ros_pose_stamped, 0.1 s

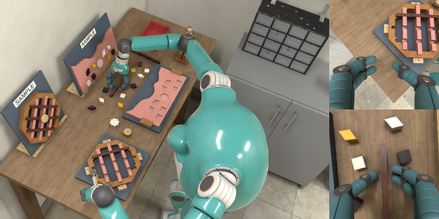R 457 -405 22, 10 29 -95, 93 -36 -1, 27, tips 0 -22 146, 12 22 147, -12 22 146. L 454 204 122, 22 -44 -87, -91 -42 -1, 30, tips 0 25 146, 12 -23 146, -12 -23 146. Base. Camera 311 788 1462, -6 -60 -80, -99 -7 12
right_pose: {position: {x: 0.4570, y: -0.4049, z: 0.0223}, orientation: {x: -0.815, y: -0.557, z: -0.126, w: 0.094}}
right_gripper: {position: 0.0267}
right_thumb: {thumb_x: 0.0000, thumb_y: -0.0222, thumb_z: 0.1457}
right_index: {index_x: 0.0115, index_y: 0.0217, index_z: 0.1468}
right_middle: {middle_x: -0.0115, middle_y: 0.0215, middle_z: 0.1464}
left_pose: {position: {x: 0.4536, y: 0.2040, z: 0.1219}, orientation: {x: 0.815, y: -0.521, z: 0.218, w: 0.132}}
left_gripper: {position: 0.0301}
left_thumb: {thumb_x: 0.0000, thumb_y: 0.0246, thumb_z: 0.1459}
left_index: {index_x: 0.0115, index_y: -0.0226, index_z: 0.1461}
left_middle: {middle_x: -0.0115, middle_y: -0.0226, middle_z: 0.1465}
base: {forward: 0.0000, left: 0.0000, turn_left: 0.000}

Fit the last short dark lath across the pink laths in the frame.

right_pose: {position: {x: 0.4570, y: -0.4049, z: 0.0223}, orientation: {x: -0.815, y: -0.557, z: -0.126, w: 0.093}}
right_gripper: {position: 0.0245}
right_thumb: {thumb_x: 0.0000, thumb_y: -0.0198, thumb_z: 0.1457}
right_index: {index_x: 0.0115, index_y: 0.0191, index_z: 0.1468}
right_middle: {middle_x: -0.0115, middle_y: 0.0196, middle_z: 0.1464}
left_pose: {position: {x: 0.4535, y: 0.2042, z: 0.1221}, orientation: {x: 0.815, y: -0.521, z: 0.218, w: 0.132}}
left_gripper: {position: 0.0302}
left_thumb: {thumb_x: 0.0000, thumb_y: 0.0247, thumb_z: 0.1458}
left_index: {index_x: 0.0115, index_y: -0.0227, index_z: 0.1460}
left_middle: {middle_x: -0.0115, middle_y: -0.0228, middle_z: 0.1465}
base: {forward: 0.0000, left: 0.0001, turn_left: 0.000}
